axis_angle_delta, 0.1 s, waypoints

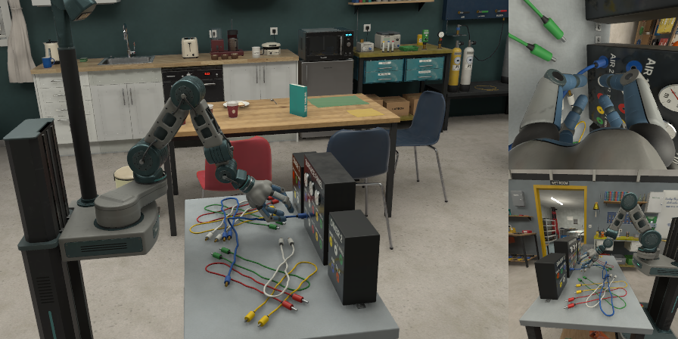R 614 88 98, 76 1 -65, 47 -70 54, 37, tips 0 -28 157, 28 0 158, 0 28 157, -28 0 157. Base. Camera 348 -1524 862, 9 93 -35, 99 -11 -3

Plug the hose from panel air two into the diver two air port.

position: -3.2 -1.6 1.0; rotation: -0.06 0.96 -0.26 9.5; gripper: 3.8; thumb: 0.0 -0.2 0.0; index: 0.1 0.0 0.0; middle: 0.0 0.0 0.0; ring: 0.0 0.0 0.0
base: 0.0 0.0 0.0
